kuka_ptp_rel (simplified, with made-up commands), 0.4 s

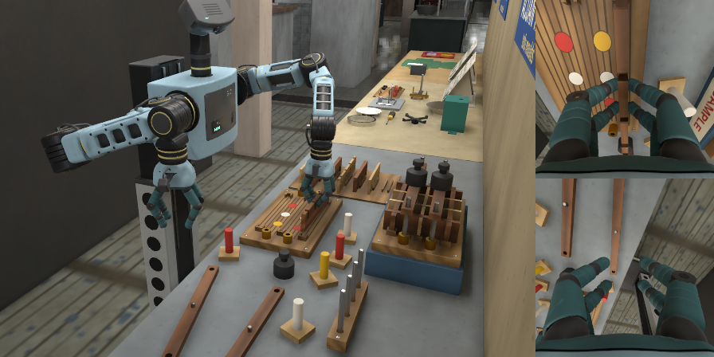R joints 103 114 -81 119 -85 110 -15, 273 -501 216, 0 0 -100, -94 -34 0, 38, tips 19 -27 131, 19 27 131, -19 27 131, -19 -27 131. L joints 107 7 -117 87 -69 65 71, 446 -33 85, -1 -4 -100, 100 -3 -1, 5, tips 19 9 131, 19 -13 131, -19 -12 131, -19 10 130. Torso joints 685. Base. Camera 797 -1253 693, -36 85 -39, 92 39 0

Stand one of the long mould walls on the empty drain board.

R: GRIP(38.1)
L: PTP_REL {A1 -0.69, A2 0.25, A3 -0.63, A4 0.17, A5 -0.68, A6 -0.78, A7 -0.02}
L: GRIP(0.0)
